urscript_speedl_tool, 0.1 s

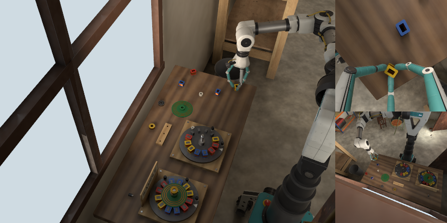R 344 1367 1293, 0 100 -9, -4 9 100, 22, tips 0 -18 199, 15 8 199, -15 8 199. Base. Camera 1386, 0 77 64, 100 0 0

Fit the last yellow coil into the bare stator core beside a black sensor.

speedl(in_tool([0.007, -0.034, -0.148, 0.00, 0.02, 0.26]), a=5)
rq_move(244)
set_thumb([0.000, 0.000, 0.000])
set_index([0.000, 0.000, 0.000])
set_middle([0.000, 0.000, 0.000])
set_base([0.000, 0.000, 0.00])
